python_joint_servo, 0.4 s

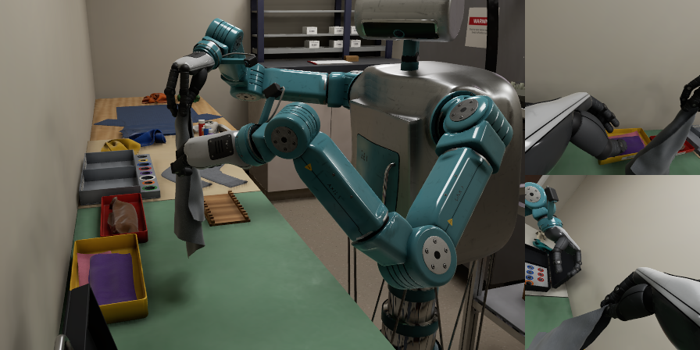R joints 98 29 -63 97 67 -61 28, 570 -10 396, 31 29 -91, 67 61 42, 0, tips 14 43 125, 25 49 125, 4 48 126. L joints 53 31 -11 104 68 -77 56, 564 157 331, 4 -85 -53, -100 -4 -1, 25, tips 15 -27 125, 21 -67 125, 4 -67 125. Torso joints 321. Base. Camera 701 1020 589, -27 -91 -31, -96 28 0
right.servo_j([1.711, 0.498, -1.102, 1.690, 1.176, -1.069, 0.490])
right.gripper.move(0.000)
right.move_thumb(0.014, 0.043, 0.125)
right.move_index(0.025, 0.049, 0.125)
right.move_middle(0.004, 0.048, 0.126)
left.servo_j([0.922, 0.546, -0.193, 1.819, 1.181, -1.338, 0.980])
left.gripper.move(0.025)
left.move_thumb(0.015, -0.027, 0.125)
left.move_index(0.021, -0.067, 0.125)
left.move_middle(0.004, -0.067, 0.125)
torso.move(0.321)
base.move(0.000, 0.000, 0.000)

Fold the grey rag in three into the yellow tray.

right.servo_j([1.591, 0.528, -1.094, 1.647, 1.293, -0.945, 0.234])
right.move_thumb(0.017, 0.064, 0.116)
right.move_index(0.020, 0.036, 0.120)
right.move_middle(0.005, 0.039, 0.121)
left.servo_j([0.896, 0.556, -0.203, 1.799, 1.208, -1.337, 0.904])
left.gripper.move(0.024)
